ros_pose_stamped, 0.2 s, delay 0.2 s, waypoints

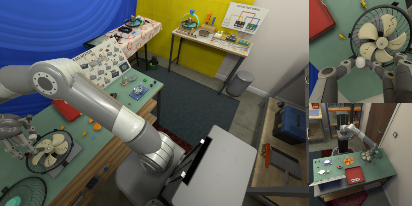R 640 335 163, 1 1 -100, -88 48 -1, 26, tips 0 -26 175, 30 99 175, 0 23 178, -30 95 176. Base. Camera -14 100 777, 37 -46 -81, -78 -63 0
pose: {position: {x: 0.6400, y: 0.3353, z: 0.1626}, orientation: {x: -0.511, y: 0.860, z: 0.002, w: 0.009}}
gripper: {position: 0.0255}
thumb: {thumb_x: 0.0000, thumb_y: -0.0258, thumb_z: 0.1754}
index: {index_x: 0.0303, index_y: 0.0991, index_z: 0.1750}
middle: {middle_x: 0.0000, middle_y: 0.0230, middle_z: 0.1778}
ring: {ring_x: -0.0303, ring_y: 0.0951, ring_z: 0.1757}
base: {forward: 0.0000, left: 0.0000, turn_left: 0.000}

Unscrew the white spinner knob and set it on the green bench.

pose: {position: {x: 0.6911, y: 0.3234, z: 0.1587}, orientation: {x: -0.377, y: 0.926, z: 0.003, w: 0.016}}
gripper: {position: 0.0113}
thumb: {thumb_x: 0.0000, thumb_y: -0.0150, thumb_z: 0.1719}
index: {index_x: 0.0303, index_y: 0.0990, index_z: 0.1751}
middle: {middle_x: 0.0000, middle_y: 0.0056, middle_z: 0.1713}
ring: {ring_x: -0.0303, ring_y: 0.0947, ring_z: 0.1759}
base: {forward: 0.0002, left: 0.0000, turn_left: 0.001}
